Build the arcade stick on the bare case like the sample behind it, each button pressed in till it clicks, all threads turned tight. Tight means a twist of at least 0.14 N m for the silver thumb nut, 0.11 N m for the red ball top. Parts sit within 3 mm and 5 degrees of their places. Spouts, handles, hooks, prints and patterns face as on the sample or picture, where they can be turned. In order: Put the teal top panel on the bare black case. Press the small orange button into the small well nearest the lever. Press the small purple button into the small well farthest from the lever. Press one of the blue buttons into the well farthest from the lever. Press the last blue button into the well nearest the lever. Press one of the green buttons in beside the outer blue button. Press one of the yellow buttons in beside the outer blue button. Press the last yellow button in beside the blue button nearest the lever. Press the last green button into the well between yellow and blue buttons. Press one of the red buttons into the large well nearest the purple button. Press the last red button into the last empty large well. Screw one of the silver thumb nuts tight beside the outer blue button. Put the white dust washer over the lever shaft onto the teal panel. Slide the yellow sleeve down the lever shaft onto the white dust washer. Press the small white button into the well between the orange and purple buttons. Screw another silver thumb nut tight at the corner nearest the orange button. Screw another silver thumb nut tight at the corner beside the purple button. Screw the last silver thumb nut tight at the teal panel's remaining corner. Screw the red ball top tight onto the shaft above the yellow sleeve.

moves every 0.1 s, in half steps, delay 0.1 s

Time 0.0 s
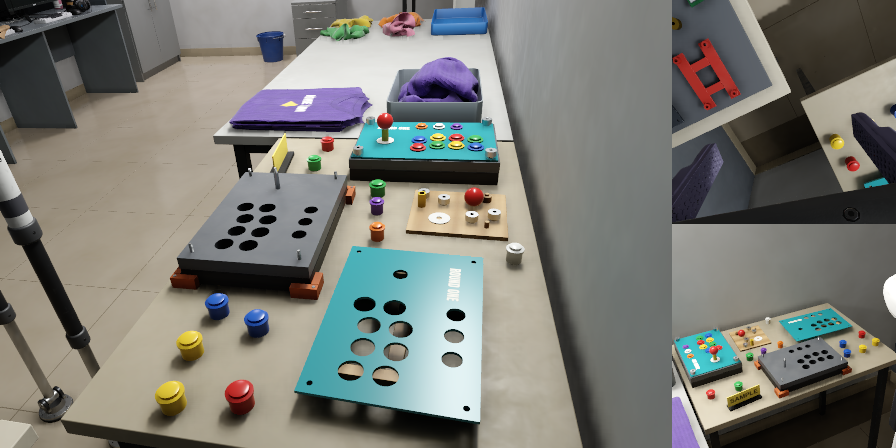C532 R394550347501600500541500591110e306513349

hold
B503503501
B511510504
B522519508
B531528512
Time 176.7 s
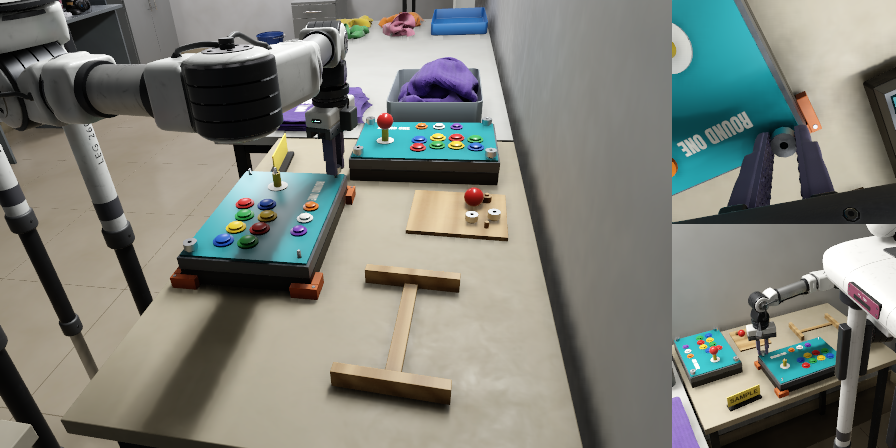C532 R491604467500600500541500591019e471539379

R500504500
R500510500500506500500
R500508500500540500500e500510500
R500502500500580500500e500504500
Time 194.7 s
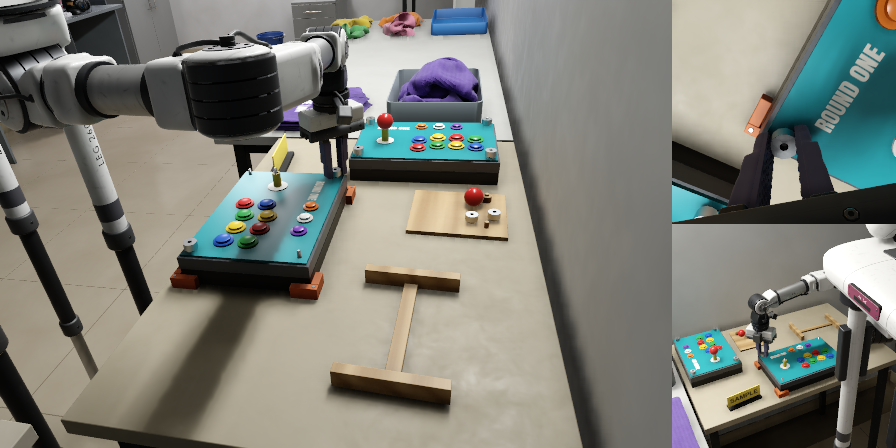C532 R491606467500600500409500458019e471538380

R500500500501552499500
hold
hold
R500500503500500500510
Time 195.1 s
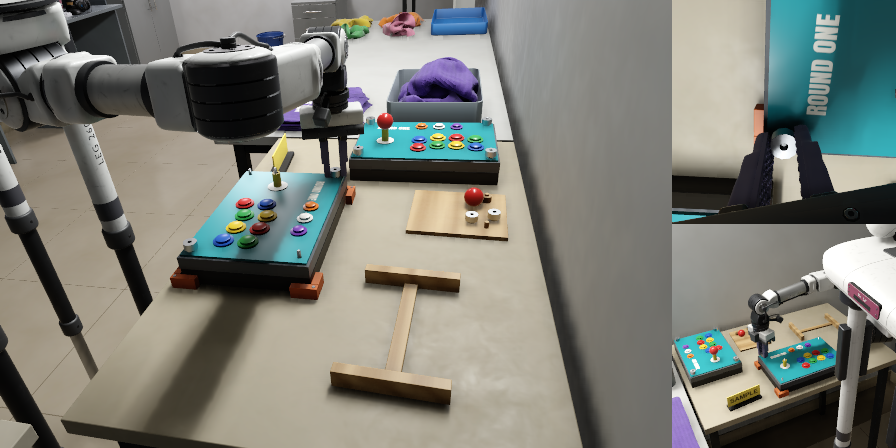C532 R491606467500600500400500491019e471539380

R500500503500500500509
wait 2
R500500500
hold
R501500499500496500500
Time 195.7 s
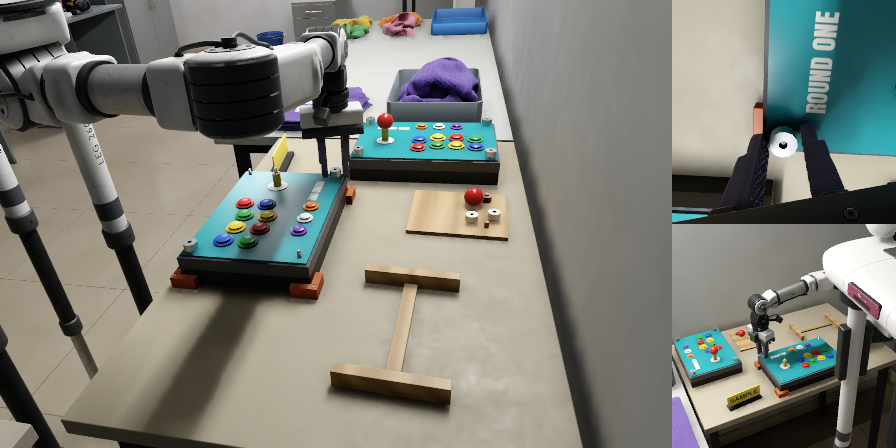C532 R491606467500600500400500491028e472539380

R500500500500462500500
R500500500500418500500
R500500500500394500500
R500500500499390501500
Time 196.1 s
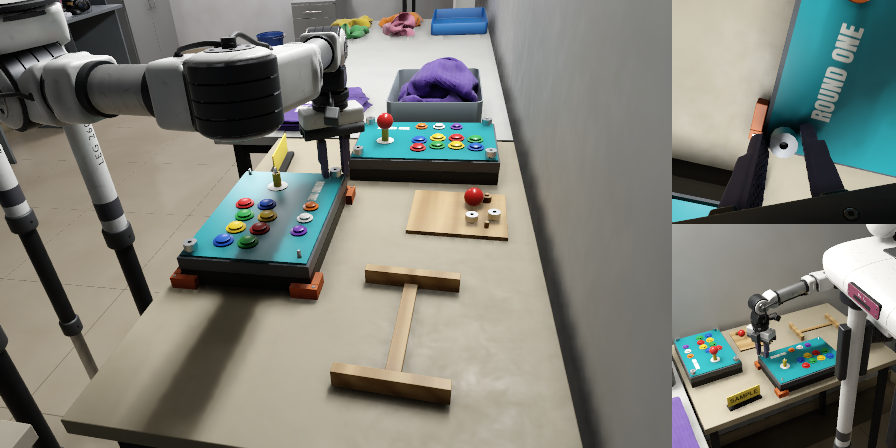C532 R491606467500600500408500461028e471538380

R500500500500390503500
R500500500500390503500
R500500500500388500500e500508500
R500500500500388500500
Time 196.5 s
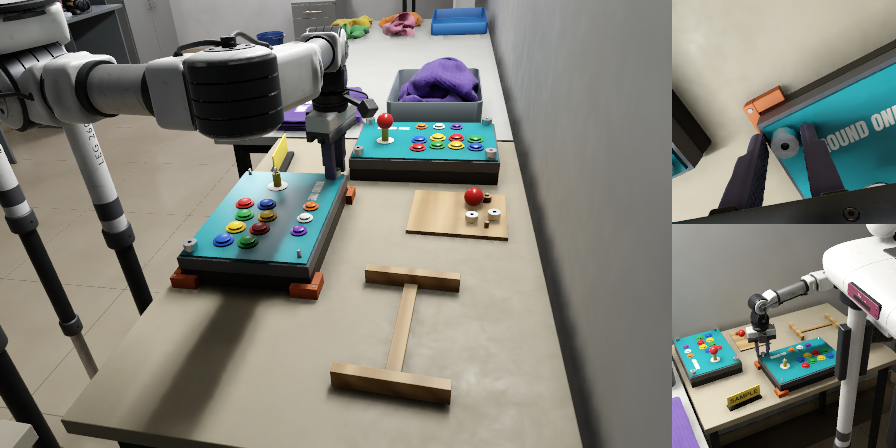C532 R491606467500600500466500406028e471538380

R500500500501390501500
R500500500500390503500
R500500500499388501500
R500500500500388500500
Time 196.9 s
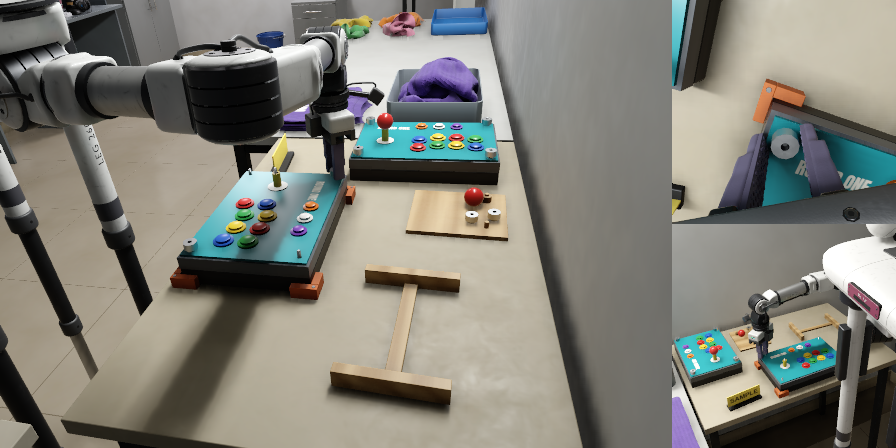C532 R491606467500600500547500412028e471539380

R500500500501390501500e499504499
R500500500501390501500
R500500500500388500500
R500498500500388500500
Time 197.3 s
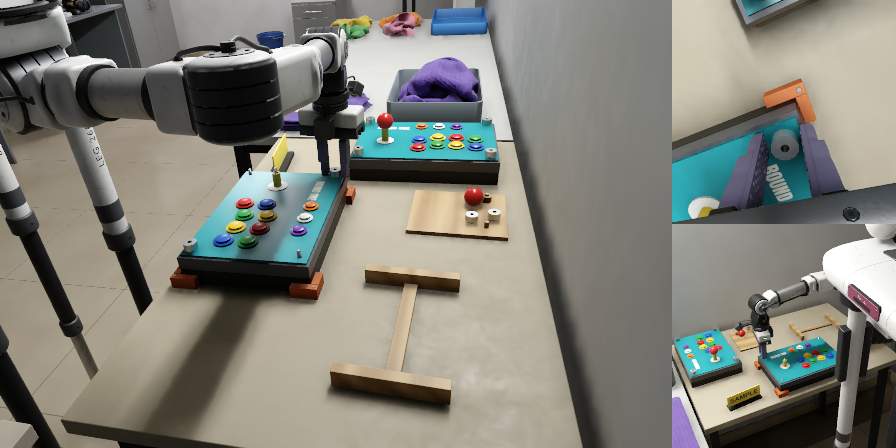C532 R491606467500600500597500476028e471540379

R500500500499390501500
R500500500499390501500
R500502500499388501500
R500500500500388503500e500510497
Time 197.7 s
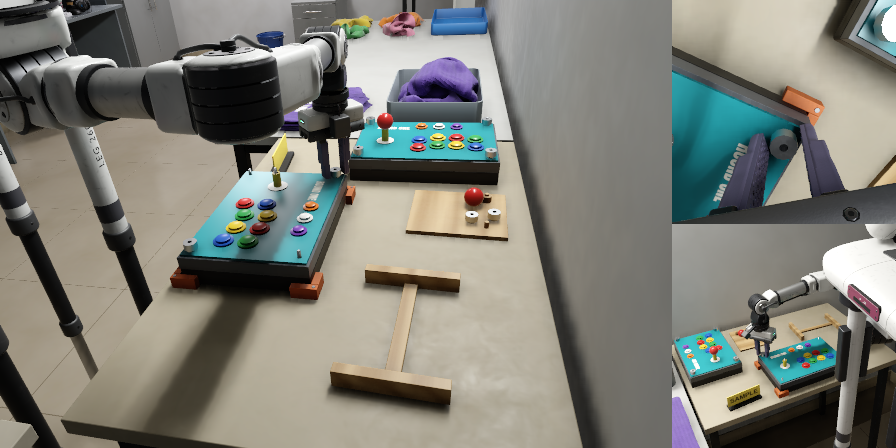C532 R491606467500600500583500555028e471539380

R500500500500390503500
R500500500500390500500
R500500500500388500500
R500500500499388501500
